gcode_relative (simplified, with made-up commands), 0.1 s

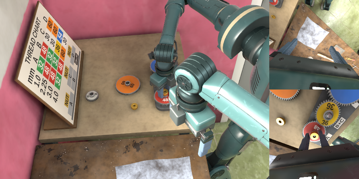R 280 -329 55, 0 0 -100, -95 -30 0, 32. L 417 12 349, 0 0 -100, 0 100 0, 110. Base. Camera 665 317 979, -24 -59 -77, -89 45 -7

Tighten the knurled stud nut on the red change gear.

T1 G91 G1 X0.0 Y0.0 Z0.0 A0.0 B0.0 C11.2 S40.1
